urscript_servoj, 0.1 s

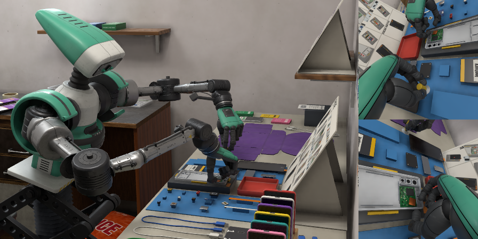R joints 88 38 -68 95 81 -65 -8, 584 -36 26, 0 1 -100, 49 87 1, 11, tips 17 29 106, 17 65 108, 6 44 74, -10 40 66, -21 39 60. L joints 95 60 -70 104 95 -65 -13, 562 163 73, 0 -1 -100, -57 82 0, 4, tips 15 -36 125, 25 -55 126, 6 -56 125, -10 -43 56, -22 -41 51. Torso joints 129. Base. Camera 907 -1483 614, -29 92 -25, 96 29 -2
servoj([1.5373, 0.6563, -1.1810, 1.6631, 1.4132, -1.1281, -0.1331]) # right
rq_move(226) # right
set_thumb([0.017, 0.029, 0.106]) # right
set_index([0.017, 0.065, 0.108]) # right
set_middle([0.006, 0.044, 0.074]) # right
set_ring([-0.010, 0.040, 0.066]) # right
set_little([-0.021, 0.039, 0.060]) # right
servoj([1.6654, 1.0402, -1.2247, 1.8214, 1.6607, -1.1338, -0.2223]) # left
rq_move(244) # left
set_thumb([0.015, -0.036, 0.125]) # left
set_index([0.025, -0.055, 0.126]) # left
set_middle([0.006, -0.056, 0.125]) # left
set_ring([-0.010, -0.043, 0.056]) # left
set_little([-0.022, -0.041, 0.051]) # left
set_torso([0.129])
set_base([0.000, 0.000, 0.0000])

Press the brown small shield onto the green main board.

servoj([1.5435, 0.6667, -1.2085, 1.6671, 1.4194, -1.1041, -0.1320]) # right
rq_move(225) # right
set_middle([0.006, 0.044, 0.075]) # right
set_ring([-0.010, 0.039, 0.066]) # right
servoj([1.6641, 1.0402, -1.2254, 1.8212, 1.6603, -1.1327, -0.2226]) # left
rq_move(255) # left
set_thumb([0.018, -0.048, 0.121]) # left
set_index([0.022, -0.047, 0.123]) # left
set_middle([0.006, -0.051, 0.122]) # left
set_little([-0.021, -0.041, 0.052]) # left
set_base([0.000, 0.000, -0.0001])
